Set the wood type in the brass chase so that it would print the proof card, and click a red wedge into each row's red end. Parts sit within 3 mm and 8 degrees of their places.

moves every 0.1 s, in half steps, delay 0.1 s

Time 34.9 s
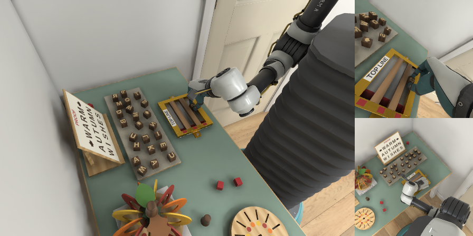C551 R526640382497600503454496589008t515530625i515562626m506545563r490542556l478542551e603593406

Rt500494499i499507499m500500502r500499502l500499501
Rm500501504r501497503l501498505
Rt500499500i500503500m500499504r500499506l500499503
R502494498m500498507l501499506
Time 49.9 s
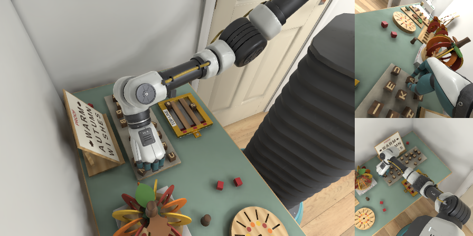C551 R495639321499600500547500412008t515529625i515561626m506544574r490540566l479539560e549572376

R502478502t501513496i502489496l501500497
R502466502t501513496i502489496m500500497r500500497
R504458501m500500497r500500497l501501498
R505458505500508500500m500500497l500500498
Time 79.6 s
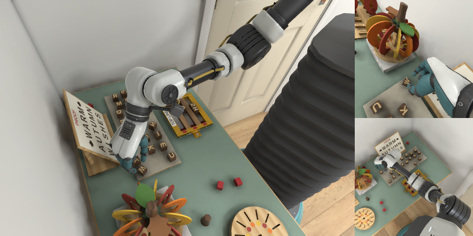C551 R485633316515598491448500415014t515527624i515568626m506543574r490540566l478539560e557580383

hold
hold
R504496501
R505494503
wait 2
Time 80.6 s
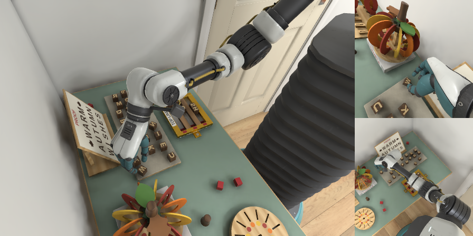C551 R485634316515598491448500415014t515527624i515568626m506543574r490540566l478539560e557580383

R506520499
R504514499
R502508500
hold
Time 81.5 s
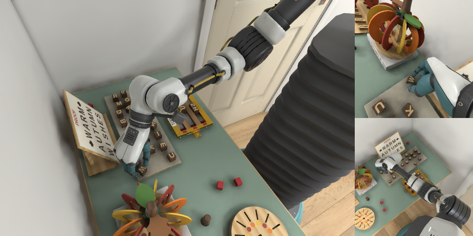C551 R486639316515598491448500415011t515528624i515565626m506543574r490540566l478539560e558580382

R502498500t500503501i501494500
Rt500499500i500498499
Rt500504499i500494498m500500499r500500499l501501499
Rt501509497i501491497m500500497r500500497l501501497
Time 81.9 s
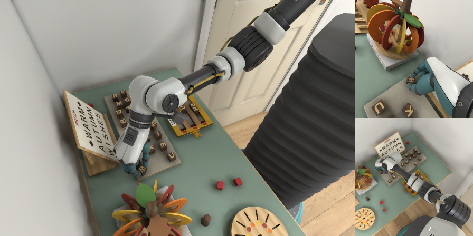C551 R486639316515599491448500415009t515529625i516561626m506543574r490540566l478539560e558580381

Rt501513496i501489496
R504494501m500500497r500500497l501500497
R504484501i502489497m500500497r500500497l501500498
R502472500m500500497l501500498
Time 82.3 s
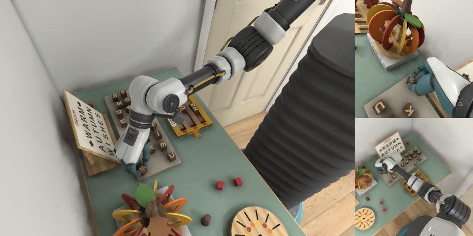C551 R486639316515598491448500415007t515531624i516560625m506544571r490540562l479539556e558580382

R502460500m500500497r500500497l500500498
R503456504500502500500i502488496m500500497l500500498
R510462520500516500500
R523474542500534500500m500500497r500501497l500501498
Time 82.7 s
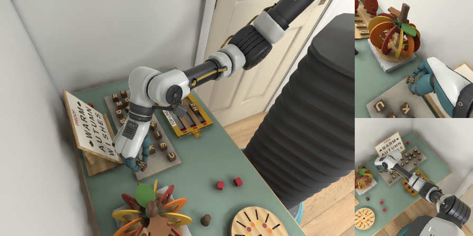C551 R486632317515599491446500416006t515531624i516561626m506544567r490540559l479540554e558581384

R535488568500552500500
R542494583500566500500m500500497l500501498
R545496591500572500500
R545496591500574500500m500501498r500502499l500501499
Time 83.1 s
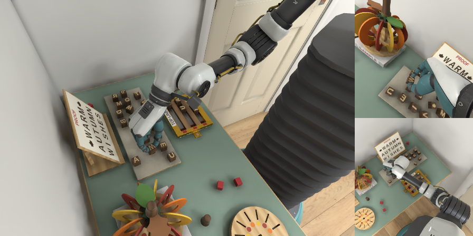C551 R493630331510599486418500443007t515531624i516560625m506544564r490541557l478541552e569587399

R545498591500574500500
R545498591500574500500
R545500591502574502500
R545500591502574500500
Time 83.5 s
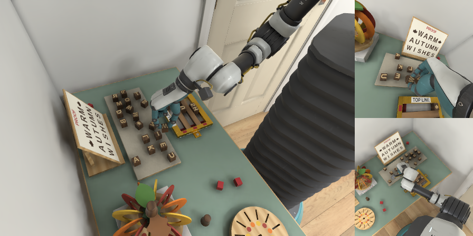C551 R502629351501598482400500493007t515531624i516560625m506545563r490542556l478542551e585590413

R545500589502574500500
R543500589502574500500
R542500587502572500500
R543500589502574500500
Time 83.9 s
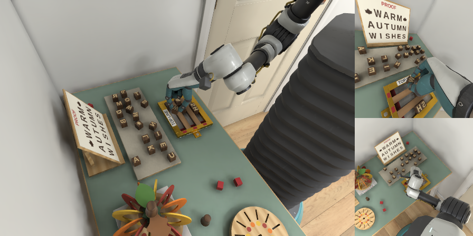C551 R510629370492598484411500545007t515531624i516560625m506545563r490542556l478542551e596589420

R542502587502572498500
R540508584502570498500
R532516565502556498500
R523520544502538500500
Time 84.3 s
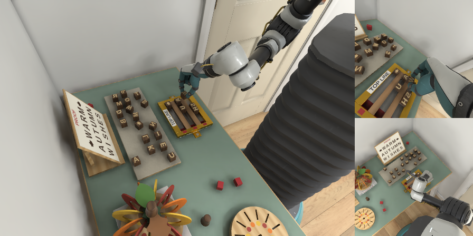C551 R519630388485598489443500582007t515531624i516560625m506545563r490542556l478542551e600587426

R513518522502520500500
R503510505
R500504498
hold
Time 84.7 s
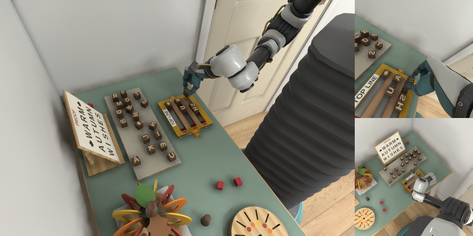C551 R521634393484598492454500589007t515531624i516560625m506545563r490542556l478542551e600587427

hold
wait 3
R499498494
Rt502512497
hold
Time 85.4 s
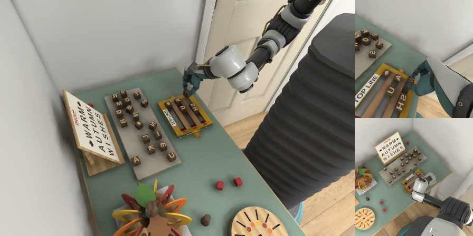C551 R520634392484598492454500589007t515531624i516560625m506545563r490542556l478542551e600587427

hold
hold
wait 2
R504498497502500500500
R507498496504502501500
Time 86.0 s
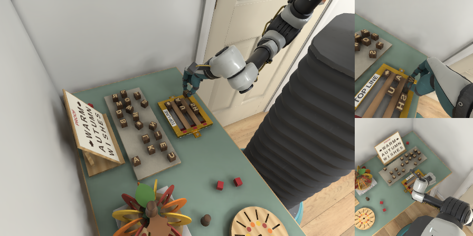C551 R520634392485598492454500589007t516531624i516560625m506545563r490542556l478542551e600587426

R507500494
R505502495
R502506498
R500508500
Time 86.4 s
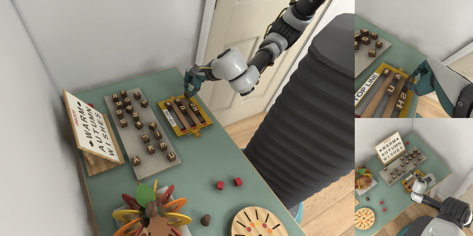C551 R522635392484599494455498589007t516531624i516560625m506545563r490542556l478542551e602588424

R500510498
R502510498
R502510498
R502510498
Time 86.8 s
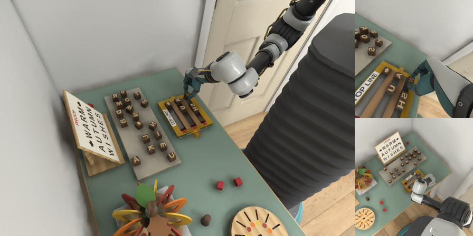C551 R521637392484599494455498589007t516531624i516560625m506545563r490542556l478542551e602588424

R502508498
R502508498
R500510498
R500508498
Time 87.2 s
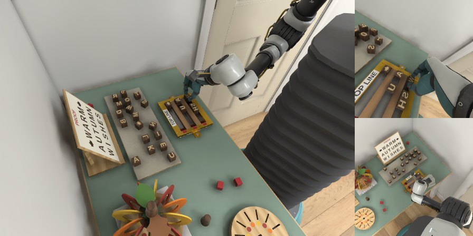C551 R522640392484599494455498589007t516531624i516560625m506545563r490542556l478542551e603588423

hold
hold
Rt500506498i500494498
R500502498t500499500i500499500
Rt500498500i500502500
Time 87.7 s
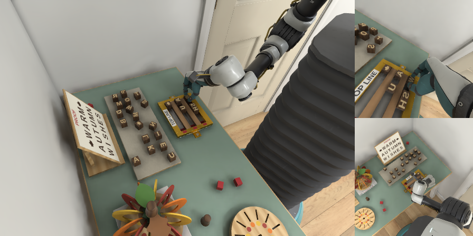C551 R522640392484598494455498589007t516530624i516560625m506545563r490542556l478542551e603588423

Rt500496500i500505500
hold
hold
Rt500501500i499505501
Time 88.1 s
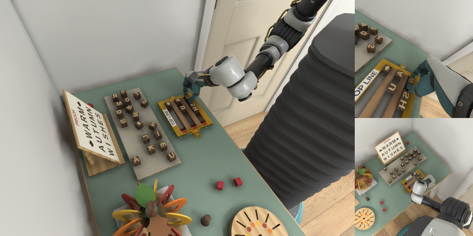C551 R522641392484598494455498589012t516526624i516561625m506545563r490542556l478542551e603588423

R502494498i499506501
R502480498i500506501
R489468498500498498500i500505501m500500501r500500501l500500501
R465460497499498496500t500499500i500501500m500499505r500500503l500499504
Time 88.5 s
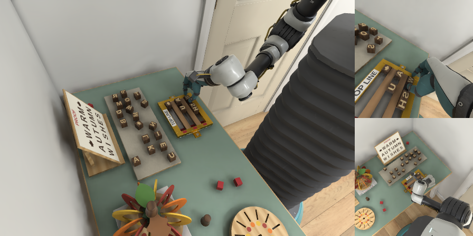C551 R522639392484599494455498589014t516527624i516567625m506545563r490542556l478542551e603588423

R438462496501496494500m500499506r500499503l500499503
R407472495504494491500t499499500m500500506r500498507l501498505
R389484494506492489500m500500503l500500503
R382490494506492489500m500500502r500500504l500500503
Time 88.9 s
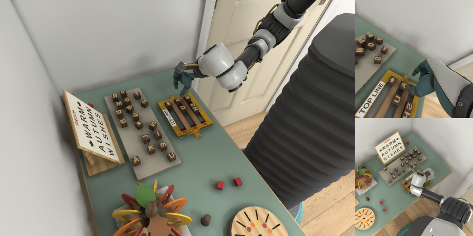C551 R510633392488599494452500588015t516526624i516568625m506544568r490541560l478540555e589587425

R387494495506490491500m500500502r500500502l500500502
R389496494506490491500m500500502r500500502
R399498496507492493500m500500502
R424498497505494495500m500500502l501500501
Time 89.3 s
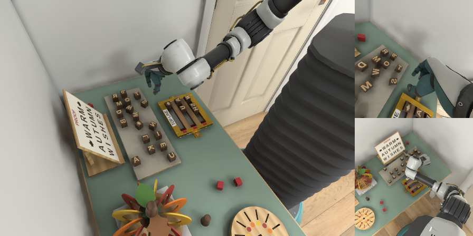C551 R485632391497600498446500584015t515526624i516568625m506544571r490541565l478540558e568583416

R453500498504496497500m500500502
R481502498m500500502
R498502498l500499501
R504500499
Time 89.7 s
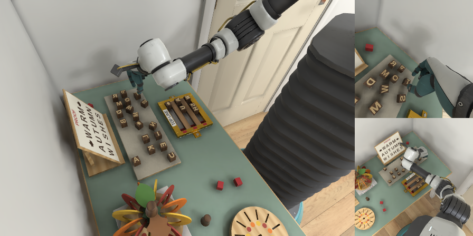C551 R474633391501600500444500583015t515526624i516568625m506544573r490541566l479540559e560581408

hold
hold
hold
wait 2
R502496500
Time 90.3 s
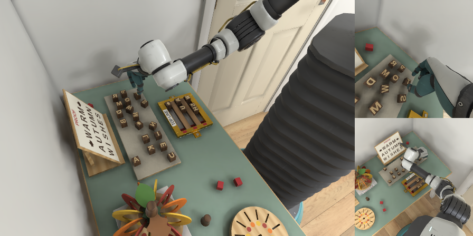C551 R474633391500600500444500583015t515526624i516568625m506543574r490540566l479539560e560581407

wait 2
R502506500
R504516499
R504520499
R502518500
R502514500
